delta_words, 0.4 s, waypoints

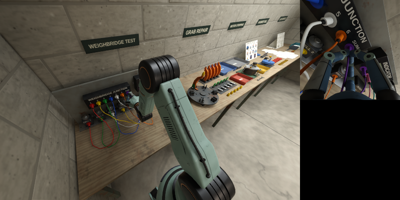R -163 510 597, -52 10 85, 72 -49 49, 1, tips 0 -8 146, 4 4 145, -10 8 147. Base. Camera 1567, 0 69 73, 100 0 0

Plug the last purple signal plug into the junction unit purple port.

R up 1 away 1 tipaway 1 close 1t500506497i497497498m509493495 B501500500
